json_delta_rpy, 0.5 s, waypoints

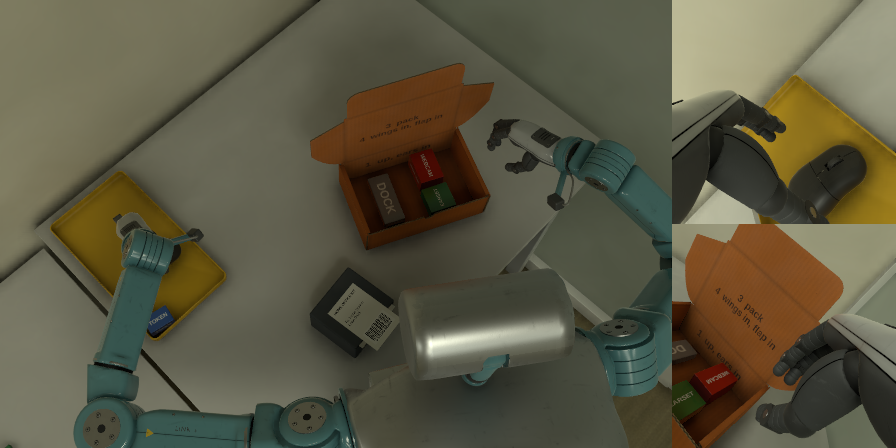R 539 -220 954, 25 24 -94, 87 38 32, 34, tips 16 23 124, 21 71 126, 4 72 125. L 572 463 848, 0 0 -100, -90 -44 0, 95, tips 15 8 124, 21 -102 126, 4 -102 125. Base. Camera -43 236 2180, 39 -9 -92, -25 -97 -1

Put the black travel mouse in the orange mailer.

{"right": {"position": {"x": 0.0, "y": 0.0, "z": -0.1}, "thumb": {"thumb_x": 0.2, "thumb_y": -0.1, "thumb_z": 0.0}, "index": {"index_x": 0.0, "index_y": -0.1, "index_z": 0.0}, "middle": {"middle_x": 0.0, "middle_y": -0.4, "middle_z": 0.0}}, "left": {"position": {"x": 1.5, "y": 0.3, "z": -43.6}, "rotation": {"roll": 0.0, "pitch": 0.0, "yaw": -0.1}, "grip": 0.67, "thumb": {"thumb_x": 0.1, "thumb_y": -17.6, "thumb_z": 0.5}, "index": {"index_x": -0.1, "index_y": 13.7, "index_z": -0.5}, "middle": {"middle_x": 0.0, "middle_y": 17.7, "middle_z": 0.0}}, "base": {"forward": 0.0, "left": -0.2, "turn_left": 0.0}}
